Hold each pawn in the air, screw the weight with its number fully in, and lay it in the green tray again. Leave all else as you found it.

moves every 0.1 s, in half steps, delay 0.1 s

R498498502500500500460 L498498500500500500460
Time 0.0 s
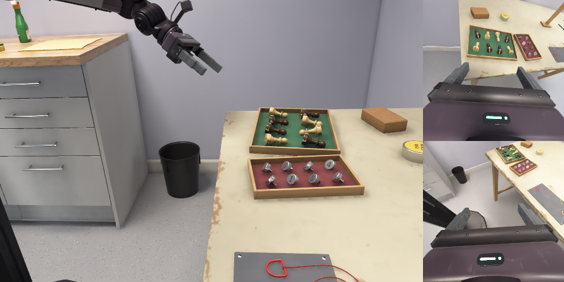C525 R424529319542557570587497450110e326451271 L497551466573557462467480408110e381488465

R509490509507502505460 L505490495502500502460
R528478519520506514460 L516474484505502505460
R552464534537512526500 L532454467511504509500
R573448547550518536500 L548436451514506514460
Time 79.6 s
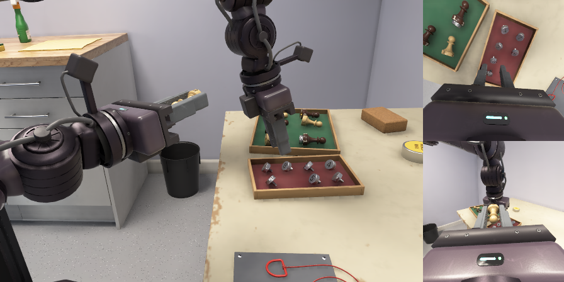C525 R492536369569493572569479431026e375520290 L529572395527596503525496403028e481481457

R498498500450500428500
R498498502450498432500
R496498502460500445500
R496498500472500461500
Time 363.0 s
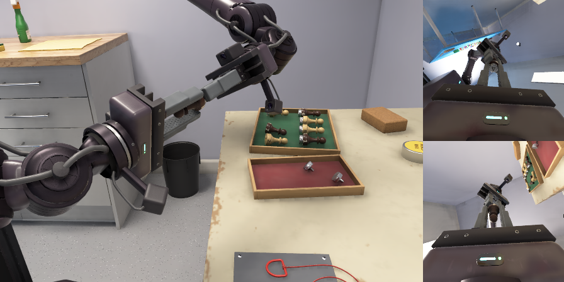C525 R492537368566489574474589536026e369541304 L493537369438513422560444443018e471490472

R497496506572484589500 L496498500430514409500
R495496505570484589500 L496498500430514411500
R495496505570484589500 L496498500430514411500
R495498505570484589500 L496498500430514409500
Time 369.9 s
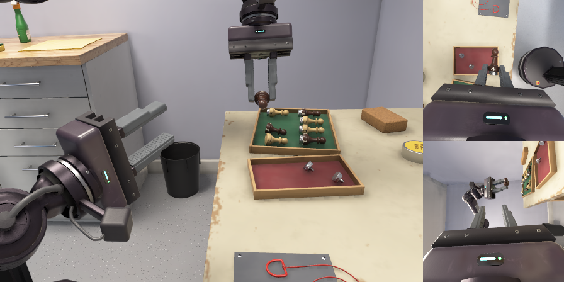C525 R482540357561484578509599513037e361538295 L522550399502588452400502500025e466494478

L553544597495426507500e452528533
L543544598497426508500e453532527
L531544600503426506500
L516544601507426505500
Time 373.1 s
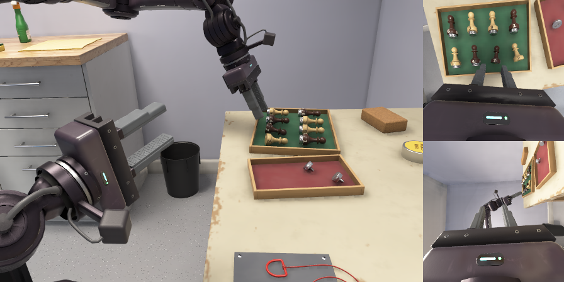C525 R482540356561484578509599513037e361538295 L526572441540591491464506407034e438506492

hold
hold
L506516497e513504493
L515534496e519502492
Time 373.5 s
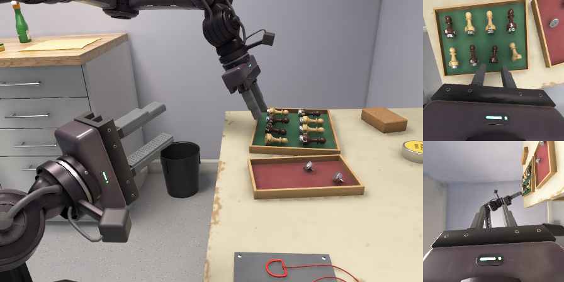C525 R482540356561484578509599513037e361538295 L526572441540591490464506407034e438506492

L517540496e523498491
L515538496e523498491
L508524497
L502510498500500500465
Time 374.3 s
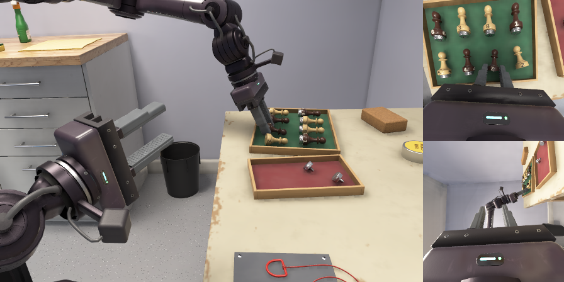C525 R482540356561484578509599513037e361538295 L530582440540591490464506407026e443506490

hold
L498474500
L495450495500504498500
L483444474498520500500e498502500
L470446450496536502500e498506500
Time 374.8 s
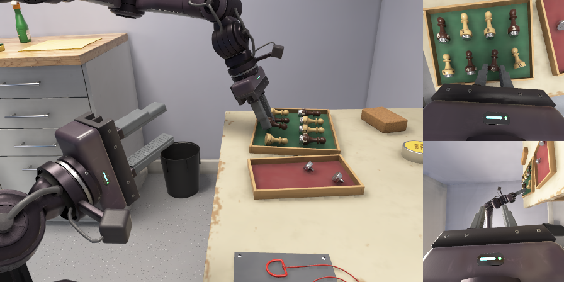C525 R482540356561484578509599513037e361538295 L530577440540591490463506407025e442505491

L460448429494552501500e504500498
L453452416494564501500e515492496
L450454410494568501500
L448454407492568501500e533464494
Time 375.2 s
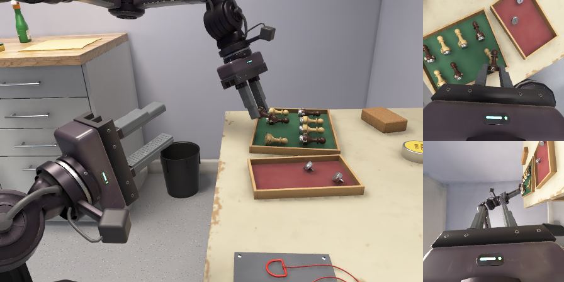C525 R482540356561484578509599513037e361538295 L522566425532591473431503427025e442505491

R498498500498500500500 L448452407492568501500e541450491
R496496500496500502500 L448454407492568501500e551464480
R496494500496500504500 L448454407492568501500
R496492500493500505500 L448452409492568501500
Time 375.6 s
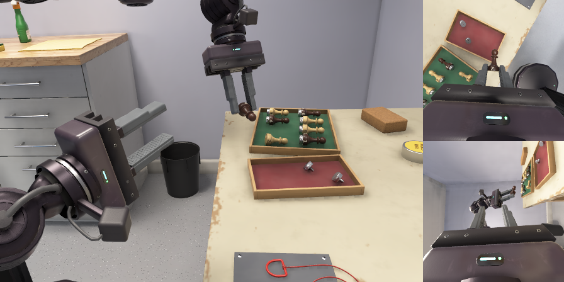C525 R482540356561486578509599511037e361538295 L511556405513589456404499471025e450498488

R496492500489500507500 L448452409494568501500
R496490500489500509500 L448454409494568501500
R498490500491500507500 L448454407492568501500
R498492500491500505500 L450456412492564501500
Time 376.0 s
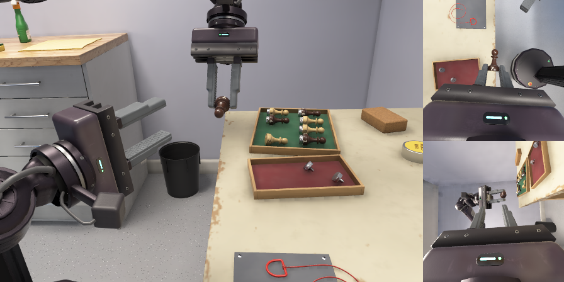C525 R482538356561494579503600505037e361535292 L500546385487586451403499523025e465491478

R496494500494500503500 L460464431494552501500
R496496500498500504500 L471474454496536500500
L482484478498518500500
R496496504
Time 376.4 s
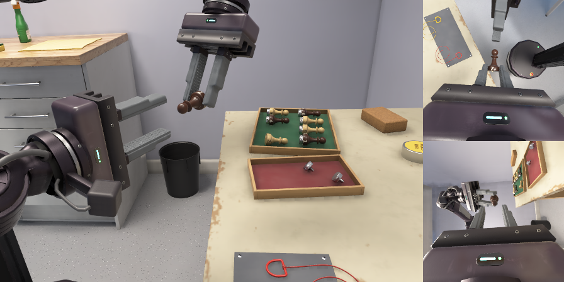C525 R482537356561500579500600501037e361533290 L492539369468584457419500559025e477484464

hold
hold
hold
hold
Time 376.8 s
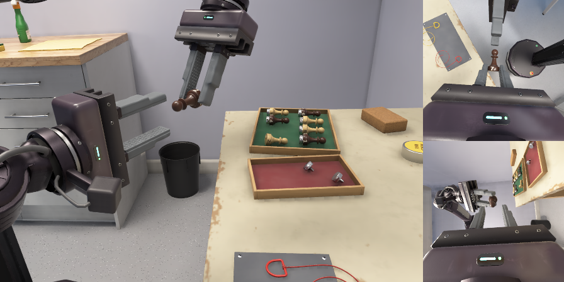C525 R482537356561500579500600500037e361533290 L491538369467584457421500561025e477484463

R498500498 L498500498
hold
hold
hold
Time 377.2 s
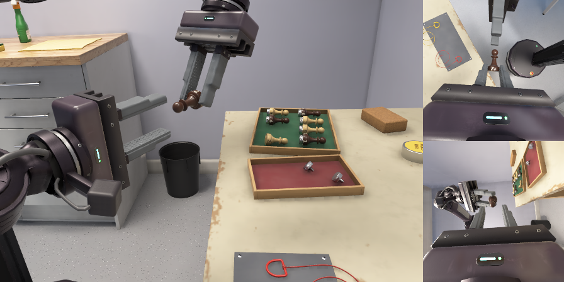C525 R482537356561500579500600500037e362533290 L491538368467584457421500561025e478484463

R508496515498500500500
R521494531
R529494542498498500500
R531498544
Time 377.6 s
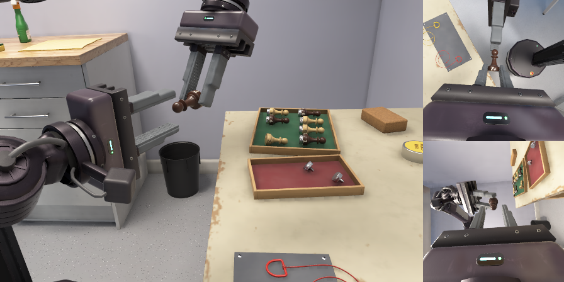C525 R485537360561501579500600500037e365532292 L491538368467584457421500561025e478484463

R528498539
R520498533
R512496520
R505498509500502500462
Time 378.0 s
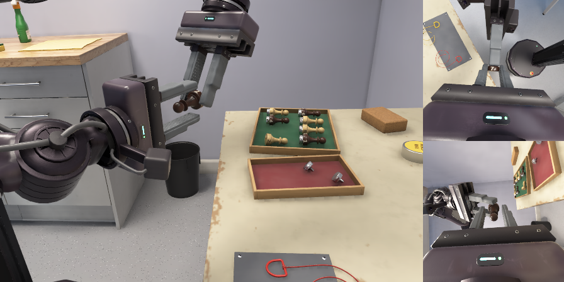C525 R492537369560501580500600499037e373532297 L491538368467584457421500561025e478484463

hold
hold
hold
hold
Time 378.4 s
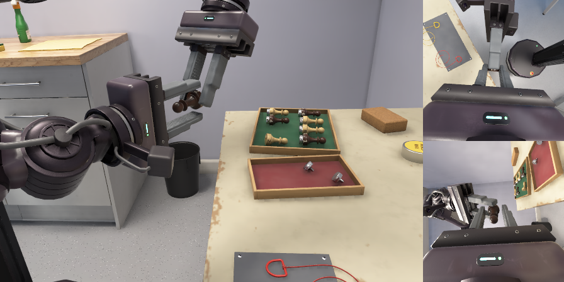C525 R492537369561501579499600499034e373532298 L491538368467584457421500561025e478484463

hold
L496498502500500500512
hold
hold
hold
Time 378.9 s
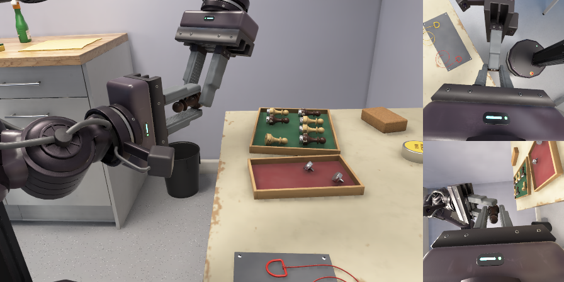C525 R492537369561501579499600499026e373532298 L491538368467584457421500561025e478484463

L498498500
hold
R496498502
hold
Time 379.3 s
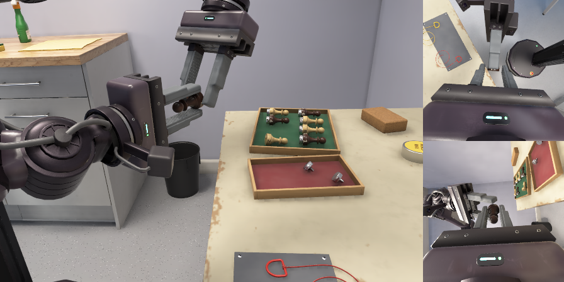C525 R492537369561501579499600499026e373532298 L491538368467584457421500561037e478484463

hold
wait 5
L512496520
R498498502 L528496537500498500500
L538504537500484500500
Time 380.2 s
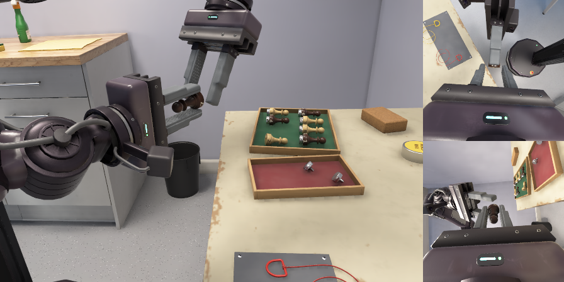C525 R492537369561501579499600499026e373532298 L494538371467584457421500561037e477484464

L543518527502468500491
R496498500496500496500 L556534521504444500500
R496496500489500487500 L569546516504426500500
R496496500476502467500 L575550515504418500500
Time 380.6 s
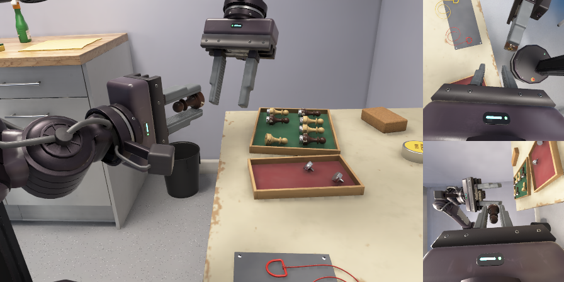C525 R492537369561501579502600497026e373532298 L506544377481585450405498532037e473487469

R496498500464504447500 L577550515506416501500
R496500500457506439500 L577550515506416501500
R498498498453506434500 L577552515504416498500
R498498500452506432500 L575552515504418498500
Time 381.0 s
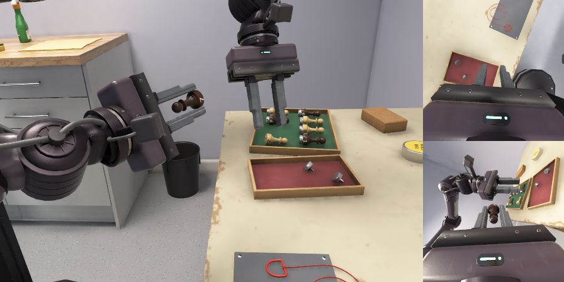C525 R492537369564499577540586469026e373530295 L523555380512587452405497470028e470489473

R496498500451506434500 L575550515506416501500
R496498500451506434500e504492496 L577550513506416501500e541488446
R498498500452504432500e510484497 L573550513506420499500e546484433
R498498500454504432500 L561534511504434496500e540488436
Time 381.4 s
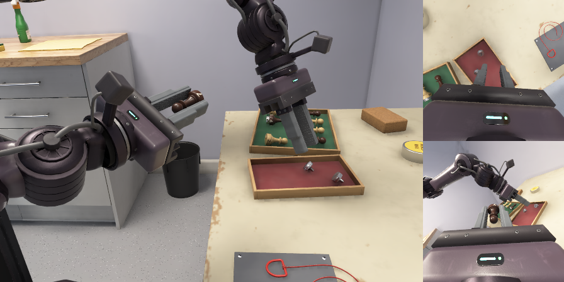C525 R492537369565494576571539442026e373527293 L540567384536589471440498420028e475488467

R496498500453506434500 L537528508502454498500e528494449
R494498503451506434500 L518512504502476498500
R496496502452506432500
R498496500452506432500 L498496502500498500500
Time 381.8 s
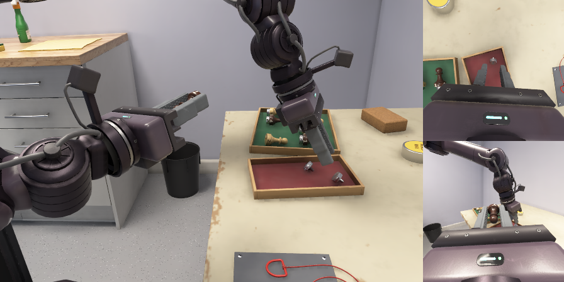C525 R492537369564489576573477436026e375523292 L548573385543589485466500406028e481486457

R498498502453506436500
R498500500464504449500
R496498500474502465500
R496498500486502480500
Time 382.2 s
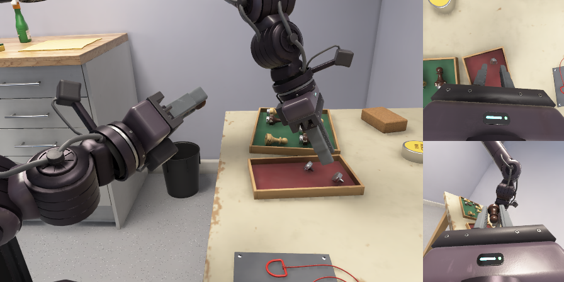C525 R492537369561486578551431448026e379519292 L548573385543589485467500406028e482486456

hold
L496498500
hold
L498500500
L506514497
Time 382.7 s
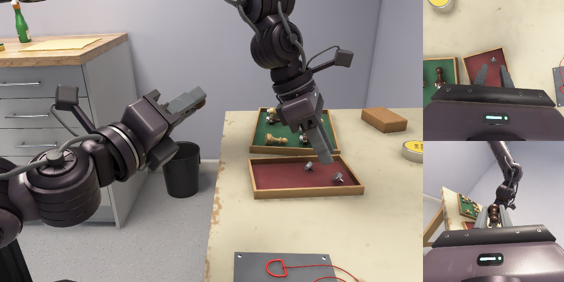C525 R492537369561485578546427450026e379518293 L548573385543589485466500406028e482486456

L513532495
L517540494
L515536494
L509522495
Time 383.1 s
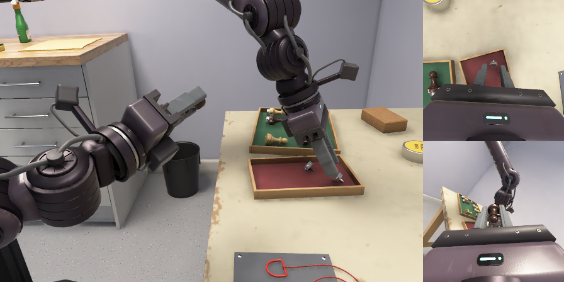C525 R492537369561485578546427450026e379518293 L551579384543589485467500406028e483487452

L502508498500500498471
L500502500
L498498500
hold
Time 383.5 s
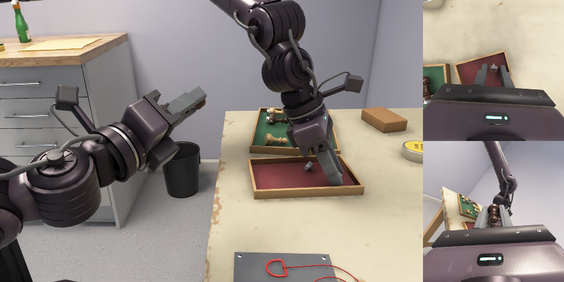C525 R492537369561485578547427450026e379518293 L553583383543589485467500406028e484488450

hold
hold
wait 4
L498496502
hold
